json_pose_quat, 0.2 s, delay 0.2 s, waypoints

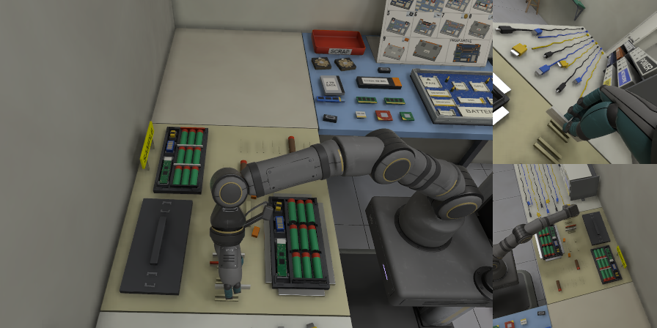R 568 210 856, 0 0 -100, 2 100 0, 0, tips 13 33 105, 20 45 105, 6 45 105. Base. Camera 566 480 1558, -3 -64 -76, -100 0 4
{"arm": {"position": [0.568, 0.210, 0.856], "rotation": [0.000, 0.008, 1.000, 0.001], "gripper": 0.000, "thumb": [0.013, 0.033, 0.105], "index": [0.020, 0.045, 0.105], "middle": [0.006, 0.045, 0.105]}, "base": [0.000, 0.000, 0.000]}

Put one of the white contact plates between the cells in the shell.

{"arm": {"position": [0.469, 0.153, 0.867], "rotation": [0.000, 0.009, 1.000, 0.000], "thumb": [0.014, 0.043, 0.101], "index": [0.019, 0.040, 0.103], "middle": [0.005, 0.040, 0.104]}}
